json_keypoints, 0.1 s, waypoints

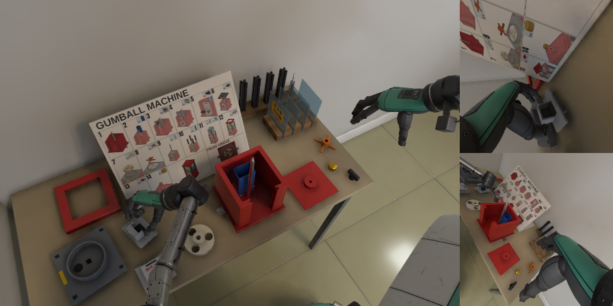R 428 -301 318, 0 1 -100, 91 42 1, 96, tips 15 -12 123, 21 106 124, 4 106 125, -13 107 122, -28 104 102. L 617 289 62, -21 68 -70, -96 -29 0, 57, tips 15 -11 124, 24 -83 126, 6 -82 126, -10 -40 66, -21 -39 60. Base. Camera 198 247 925, 48 -29 -83, -50 -86 1
{"right": {"points": [427.8, -301.9, 437.8, 375.4, -324.6, 317.4, 480.9, -276.4, 318.2], "thumb": [15.0, -12.1, 123.1], "index": [21.1, 105.7, 124.2], "middle": [4.0, 106.3, 125.3], "ring": [-12.5, 106.7, 121.6], "little": [-28.1, 104.4, 102.2]}, "left": {"points": [642.8, 206.6, 145.7, 580.7, 277.4, 61.9, 654.2, 299.7, 61.5], "thumb": [15.1, -10.8, 124.5], "index": [23.9, -83.4, 125.7], "middle": [6.0, -81.9, 125.8], "ring": [-9.8, -39.8, 65.9], "little": [-21.0, -38.8, 59.7]}, "base": [0.0, 0.0, 0.000]}

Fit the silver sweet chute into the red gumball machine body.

{"right": {"points": [428.0, -301.7, 438.9, 375.4, -324.3, 318.5, 481.0, -276.4, 319.3], "thumb": [14.9, -12.0, 123.1]}, "left": {"points": [640.3, 213.1, 138.5, 581.0, 284.6, 54.6, 649.1, 305.3, 54.3], "thumb": [15.0, -13.9, 124.5], "index": [23.9, -80.9, 125.7], "middle": [6.1, -78.4, 125.8], "ring": [-9.8, -39.9, 65.7], "little": [-20.7, -38.7, 59.8]}, "base": [0.1, 0.4, 0.000]}
